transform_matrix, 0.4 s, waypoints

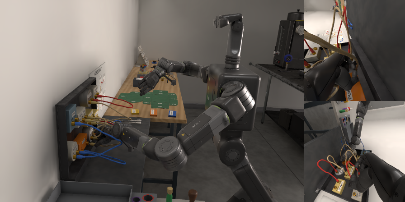R 415 -170 1115, 73 0 -69, 0 100 1, 13, tips 17 27 106, 17 67 107, 6 44 74, -10 40 66, -21 39 59. L 611 27 907, 81 1 -58, -1 100 0, 0, tips 18 -38 106, 19 -55 108, 6 -45 63, -10 -43 56, -22 -42 51. Base. Camera 310 1227 1513, 3 -96 -29, -100 -4 4
right matrix: -0.688 0.001 0.726 0.415 0.005 1.000 0.004 -0.170 -0.726 0.006 -0.688 1.115; gripper: 0.013; thumb: 0.017 0.027 0.106; index: 0.017 0.067 0.107; middle: 0.006 0.044 0.074; ring: -0.010 0.040 0.066; little: -0.021 0.039 0.059
left matrix: -0.585 -0.006 0.811 0.611 -0.002 1.000 0.006 0.027 -0.811 0.002 -0.585 0.907; gripper: 0.000; thumb: 0.018 -0.038 0.106; index: 0.019 -0.055 0.108; middle: 0.006 -0.045 0.063; ring: -0.010 -0.043 0.056; little: -0.022 -0.042 0.051
base: 0.000 0.000 0.000

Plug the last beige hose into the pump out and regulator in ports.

right matrix: -0.688 0.001 0.726 0.416 0.005 1.000 0.004 -0.170 -0.726 0.006 -0.688 1.114; index: 0.017 0.067 0.108; ring: -0.010 0.041 0.066
left matrix: -0.606 -0.006 0.795 0.613 0.002 1.000 0.009 0.027 -0.795 0.007 -0.606 0.907; thumb: 0.019 -0.053 0.097; index: 0.022 -0.041 0.099; middle: 0.006 -0.044 0.063; ring: -0.010 -0.044 0.056; little: -0.021 -0.042 0.051
